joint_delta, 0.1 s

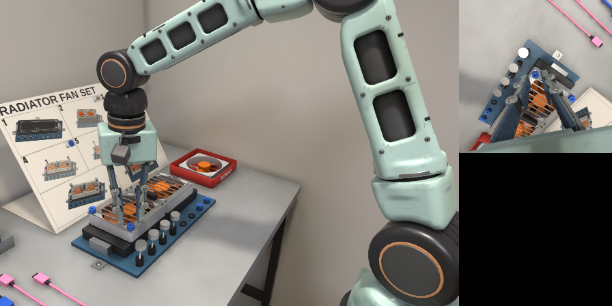R joints 8 25 25 99 -12 58 51, 509 96 107, 1 0 -100, 50 87 0, 25. Torso joints 235. Base. Camera 54 441 505, 51 -75 -42, -80 -59 9

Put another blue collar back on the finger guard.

R517487499496509516477500
